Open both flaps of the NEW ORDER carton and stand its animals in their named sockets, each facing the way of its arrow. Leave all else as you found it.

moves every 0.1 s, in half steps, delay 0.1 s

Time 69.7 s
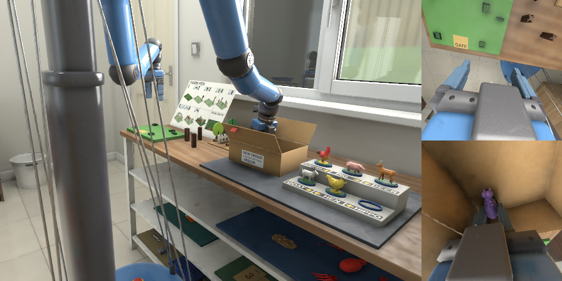C515 R549586530486596522415500447028e517500455 L435545585500600500565500424094e424512510

hold
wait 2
R499484498
R501466498
R504442493500496500500
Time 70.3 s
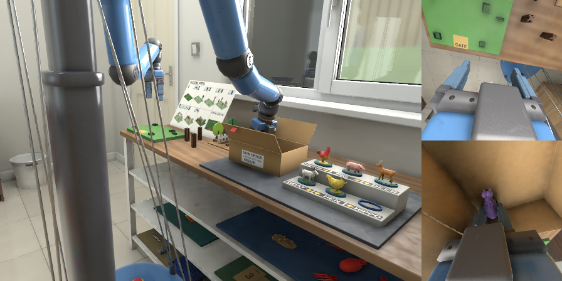C515 R549585530486597522415500447028e517500454 L435545585500600500565500424094e424512510

R506426486500486500500
R516432462500468500500
R527446436500446500500
R536460412503428495500
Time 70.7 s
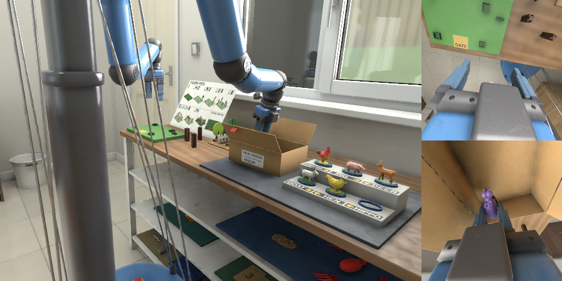C515 R551571525484597521422500437028e515503449 L434545585500600500565500424094e424512510

R545466399506418492500
R547468392503414491500
R547468392503412489500
R549468393502412487500
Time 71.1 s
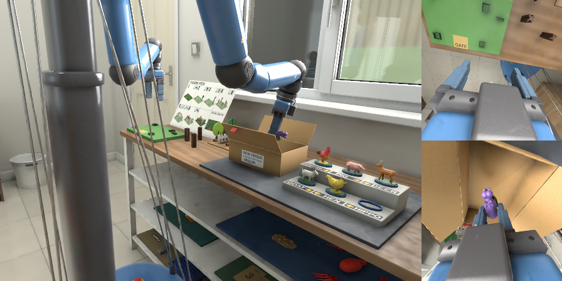C515 R560563504480597512470506405028e516506440 L435545585500600500565500424094e424512510

R549470393500412485500
R551470393496412487500
R551472391494414487500
R553476392493414485500
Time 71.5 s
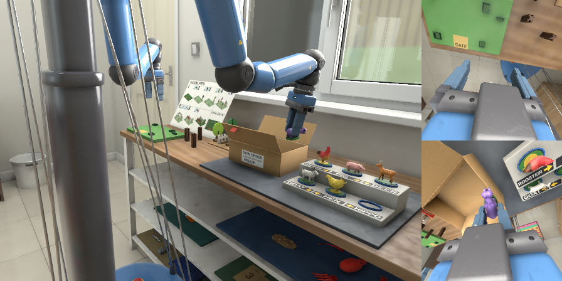C515 R572555478487599500543505410028e516508431 L434545585500600500565500424094e424512510

R553484392492412486500
R553498392488412489500
R556514394486414494500
R556528395482414497500
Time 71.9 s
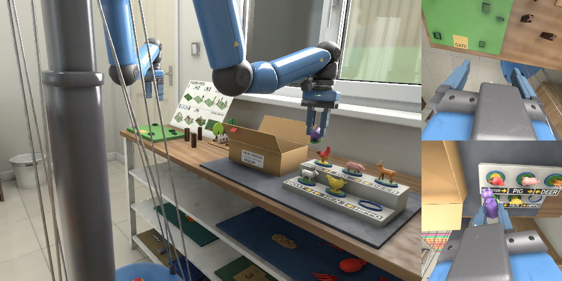C515 R582553458499600490585496447028e514509427 L434545585500600500565500424094e424512510

R557538397483412499500
R555544398485412500500
R553548398486414502500
R550550403486418502500
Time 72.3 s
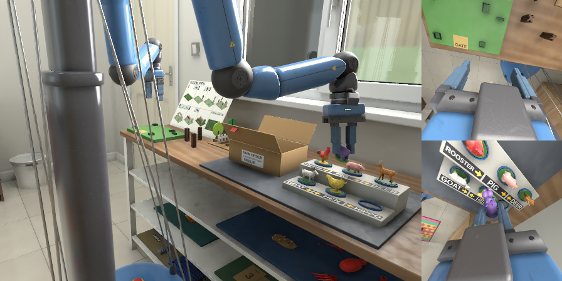C515 R596562433510598481598493518028e514510421 L435545585500600500565500424094e424512510

R546552415489426503500
R534554440493446504500
R521550465495466504500
R509536483496484501500
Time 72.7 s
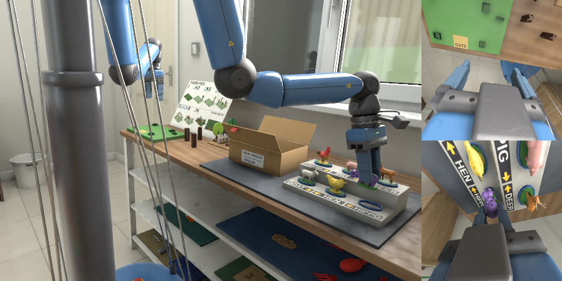C515 R604573417516597481579499561028e517509418 L435545585500600500565500424094e424512510

R503520495
R500510500
hold
hold
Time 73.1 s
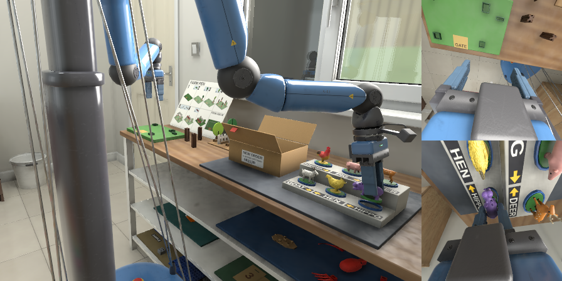C515 R605578416516597480577500564028e517509418 L435545585500600500565500424094e424512510

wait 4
R500498500
hold
hold
hold
R501508502
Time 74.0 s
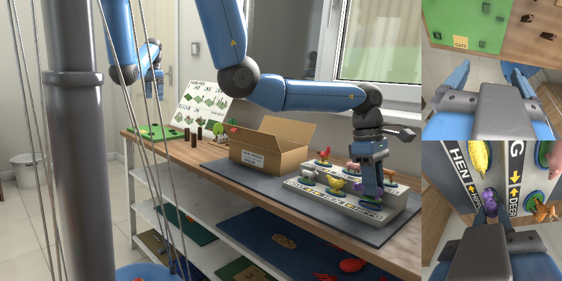C515 R605577416516597480577500564028e517509418 L435545585500600500565500424094e424512510

R502516501
R502520501
R500518500
R498514501
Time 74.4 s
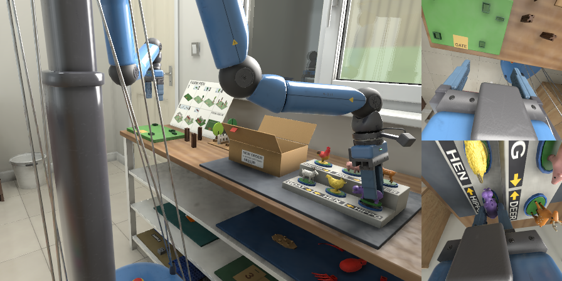C515 R606581416516597480577500564028e518509418 L434545585500600500565500424094e424512510

R500510500500500500507
hold
hold
hold
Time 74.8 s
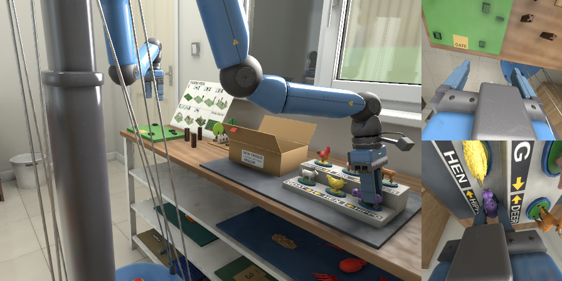C515 R605583416516597480577500564031e519509418 L434545585500600500565500424094e424512510

hold
hold
hold
R500482500
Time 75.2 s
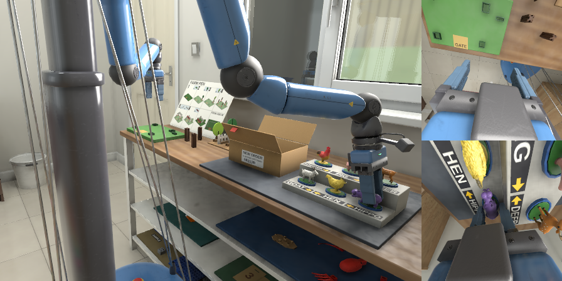C515 R606583416516597480577500564035e519509418 L435545585500600500565500424094e424512510

R500460500501500498500
R498432499505500496500
R493408496510500497500
R484394490516498499500
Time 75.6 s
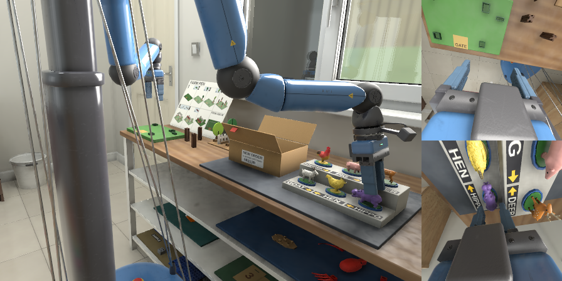C515 R605574416518597482577498564035e516510418 L435545585500600500565500424094e424512510

R471392481525498505540
R462398476528498510540
R459408475528496510540
R469434480520498511540
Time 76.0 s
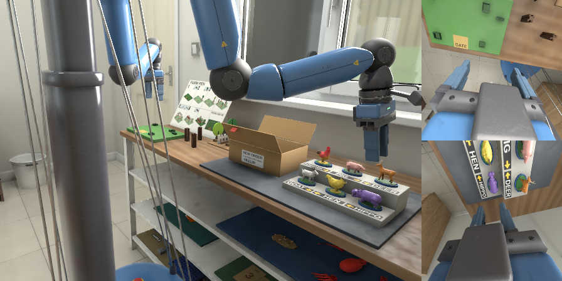C515 R600551412516599498576489564035e513510415 L434545585500600500565500424094e424512510

R480460487510498512540
R490482495504498507540
R498496499501500504528
hold
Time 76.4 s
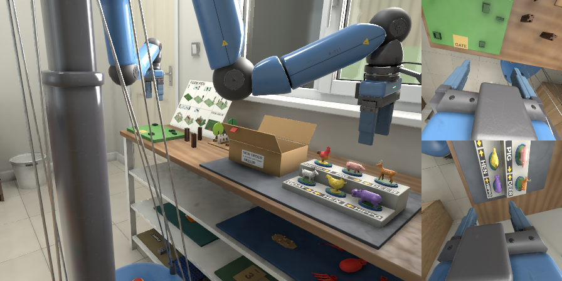C515 R595541409509599508576487564075e515510412 L434545585500600500565500424094e424512510

R500500500500500500500
hold
hold
hold
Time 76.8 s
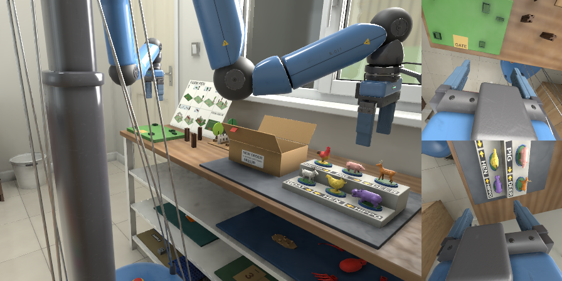C515 R595541409509599508576488564094e515510412 L435545585500600500565500424094e424512510

hold
hold
hold
hold
